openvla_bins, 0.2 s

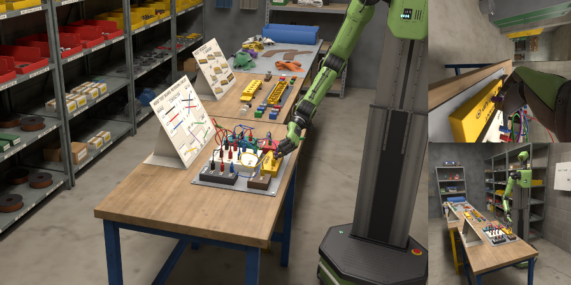R 250 48 1956, -73 65 21, 10 41 -91, 0, tips 13 37 123, 16 58 126, 7 45 63, -10 44 55. Base. Camera 1676, 1 -92 -40

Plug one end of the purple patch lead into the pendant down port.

128 128 128 128 128 128 1 128 128 128 128 128 128 128 128 128 128 128 128 128 128 128
